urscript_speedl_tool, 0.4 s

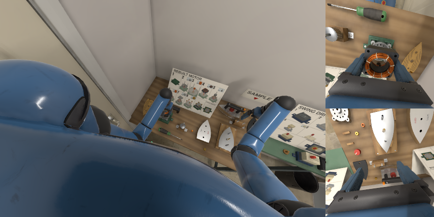R 570 691 265, 0 100 0, -91 0 42, 94. L 18 782 380, 0 100 0, -91 0 41, 78. Base. Camera 903, 0 89 46, 100 0 0

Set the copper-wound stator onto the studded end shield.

speedl(in_tool([0.000, 0.000, 0.000, 0.00, 0.00, 0.00]), a=5) # right
rq_move(0) # right
speedl(in_tool([-0.002, 0.001, 0.009, 0.01, -0.03, 0.00]), a=5) # left
rq_move(74) # left
set_base([0.000, 0.000, 0.000])
